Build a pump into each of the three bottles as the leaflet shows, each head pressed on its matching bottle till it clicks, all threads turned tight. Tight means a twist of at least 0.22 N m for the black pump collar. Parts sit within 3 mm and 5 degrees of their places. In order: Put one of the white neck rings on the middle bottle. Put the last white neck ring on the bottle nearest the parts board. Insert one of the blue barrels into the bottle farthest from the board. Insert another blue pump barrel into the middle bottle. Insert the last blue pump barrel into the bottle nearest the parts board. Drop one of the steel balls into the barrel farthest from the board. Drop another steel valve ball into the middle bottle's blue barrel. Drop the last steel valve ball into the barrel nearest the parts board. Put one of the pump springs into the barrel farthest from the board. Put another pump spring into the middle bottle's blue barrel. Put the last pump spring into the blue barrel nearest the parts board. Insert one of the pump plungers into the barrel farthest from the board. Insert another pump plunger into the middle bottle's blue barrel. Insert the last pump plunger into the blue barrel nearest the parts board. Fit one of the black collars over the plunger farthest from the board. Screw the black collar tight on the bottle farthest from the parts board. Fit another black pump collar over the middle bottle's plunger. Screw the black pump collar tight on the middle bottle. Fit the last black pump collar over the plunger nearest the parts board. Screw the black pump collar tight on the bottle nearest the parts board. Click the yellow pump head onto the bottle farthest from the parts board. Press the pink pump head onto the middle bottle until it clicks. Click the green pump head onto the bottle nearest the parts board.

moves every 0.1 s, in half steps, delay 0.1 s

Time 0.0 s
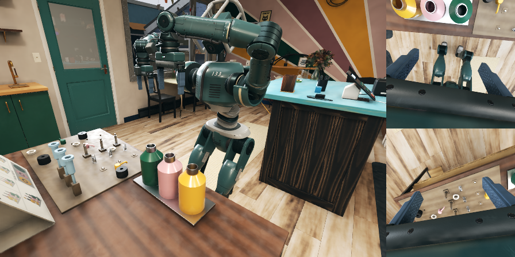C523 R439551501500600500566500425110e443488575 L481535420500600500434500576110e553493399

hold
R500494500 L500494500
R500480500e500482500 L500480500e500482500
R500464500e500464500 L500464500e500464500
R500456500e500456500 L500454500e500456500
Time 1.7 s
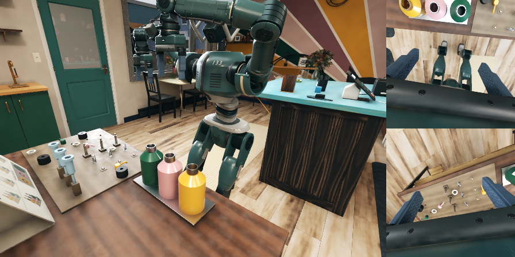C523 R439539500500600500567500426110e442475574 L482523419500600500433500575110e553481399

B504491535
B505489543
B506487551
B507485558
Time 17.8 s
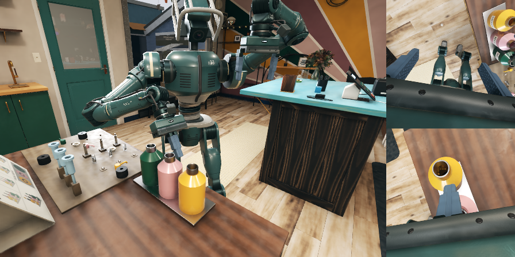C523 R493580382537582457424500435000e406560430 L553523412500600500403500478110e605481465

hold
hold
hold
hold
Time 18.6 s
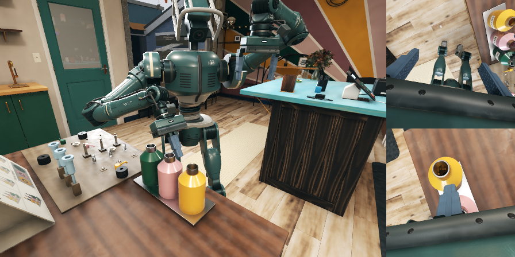C523 R494580382537582457424500435000e406560430 L553523412500600500403500478110e605481465

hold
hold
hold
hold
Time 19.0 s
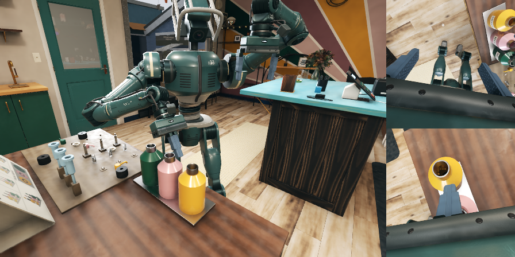C523 R494580382537582457424500435000e406560430 L553523412500600500403500478110e605481465

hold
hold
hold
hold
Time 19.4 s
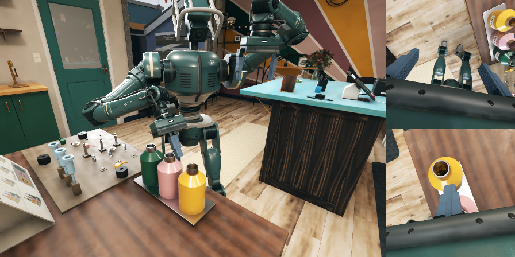C523 R494580382537582457424500435000e406560430 L553523412500600500403500478110e605481465

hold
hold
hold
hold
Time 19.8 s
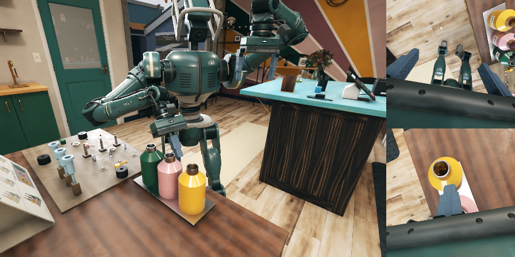C523 R493580382537582457424500435000e406560430 L553523412500600500403500478110e605481465

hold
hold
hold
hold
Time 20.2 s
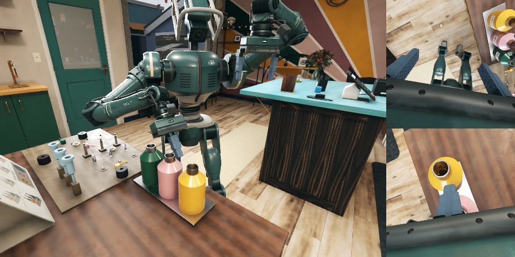C523 R493580382537582457424500435000e406560430 L553523412500600500403500478110e605481465

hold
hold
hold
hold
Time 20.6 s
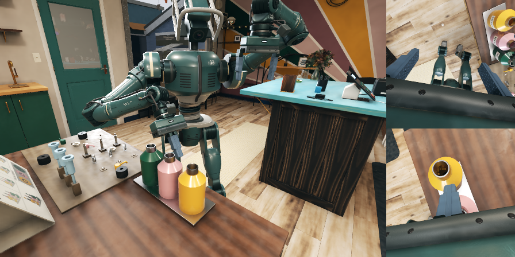C523 R493580382537582457424500435000e406560430 L553523412500600500403500478110e605481465

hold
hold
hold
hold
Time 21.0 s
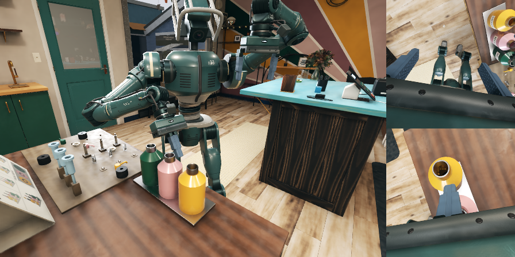C523 R493580382537582457424500435000e406560430 L553523412500600500403500478110e605481465

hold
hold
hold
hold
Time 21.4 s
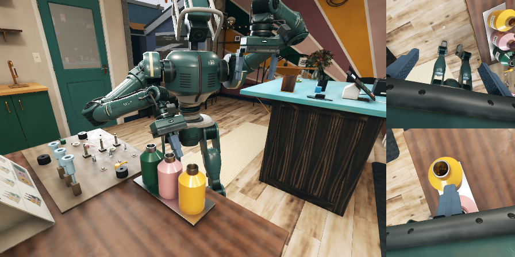C523 R493580382537582457424500435000e406560430 L553523412500600500403500478110e605481465

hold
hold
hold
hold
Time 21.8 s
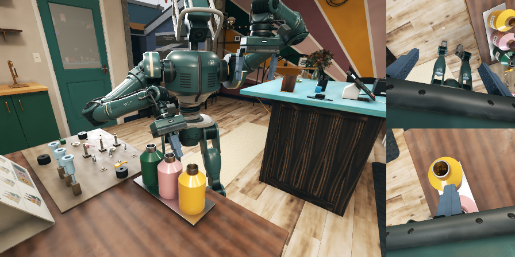C523 R493580382537582457424500435000e406560430 L553523412500600500403500478110e605481465

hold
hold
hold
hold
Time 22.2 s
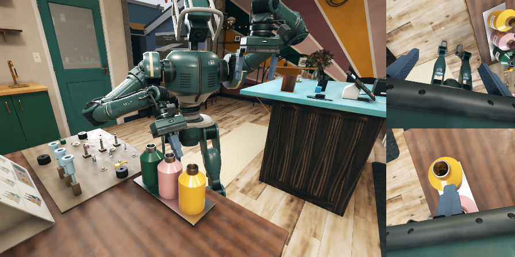C523 R494580382537582457424500435000e406560430 L553523412500600500403500478110e605481465

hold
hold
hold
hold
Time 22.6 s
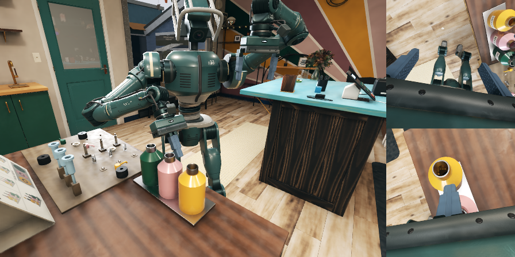C523 R493580382537582457424500435000e406560430 L553523412500600500403500478110e605481465

hold
R483490493502506501540
R463482485502514501540
R430476475504524501540
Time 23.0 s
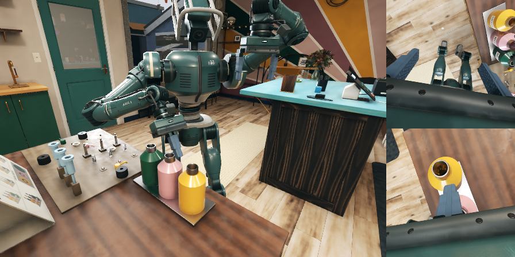C523 R492579382536583457423500436002e405560430 L553523412500600500403500478110e605481465

R400474471503532503537
R381474471505538504500
R378478477505540504500
R373480484505540504500
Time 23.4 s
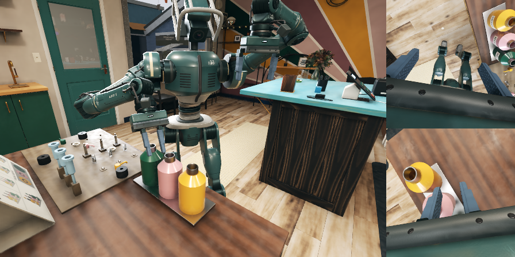C523 R473574376524585453411500454038e395553435 L553523412500600500403500478110e605481465

R373484492505538504500e446456551
R373486500506538502500e445450559
R373488506506540502500
R375490515506540502500
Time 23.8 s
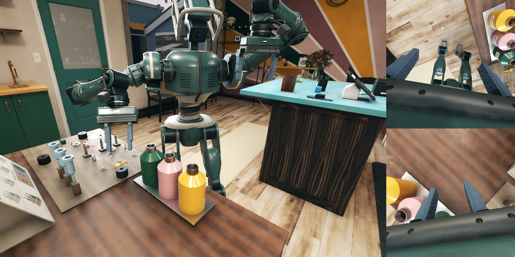C523 R445571374509587452402500482048e383543446 L553523412500600500403500478110e605481465

R376492524506538502500
R376494532506538500500
R380496540506540500500
R382498547506540500500
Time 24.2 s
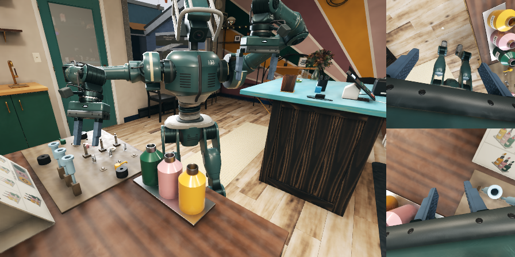C523 R418570379495589455401500512048e374522463 L553523412500600500403500478110e605481465

R384502554506540500500
R386504562507540498500
R390508568505540497500
R397510574505538497500
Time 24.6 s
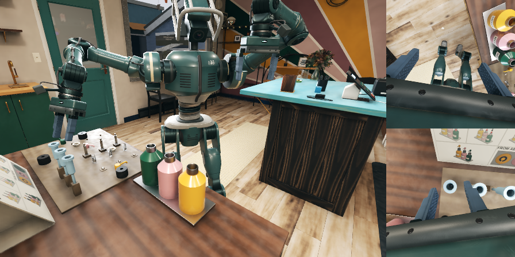C523 R393571391484592463409500541048e375499479 L553523412500600500403500478110e605481465

R403514582505538497500
R408518588505540497500
R415522592505540497500
R419526597506540495500
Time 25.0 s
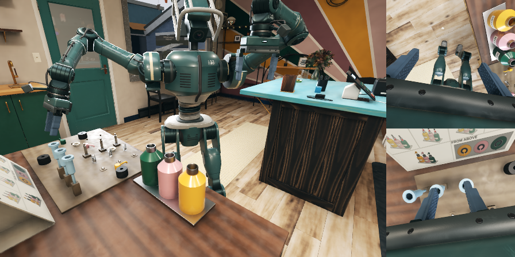C523 R372574408477593472425501566048e379489492 L553523412500600500403500478110e605481465

R426530601506540495500
R434534604506538495500
R442538604504538495500
R450544606504540495500
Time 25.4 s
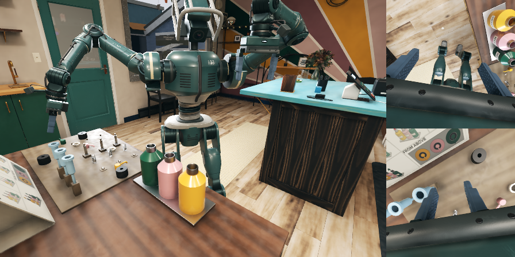C523 R356581430474595483447500585048e383485501 L553523412500600500403500478110e605481465

R456550608504540495500
R462558608502540494500
R469562606502540494500
R476570603502540494500
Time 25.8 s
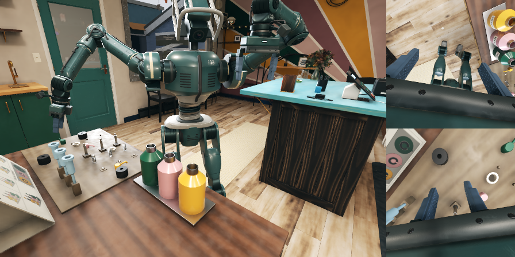C523 R347592453475597493475501597048e385485506 L553523412500600500403500478110e605481465

R484576595502538494500
R492576585499534496500
R495570574499532496500
R497554551501524496500
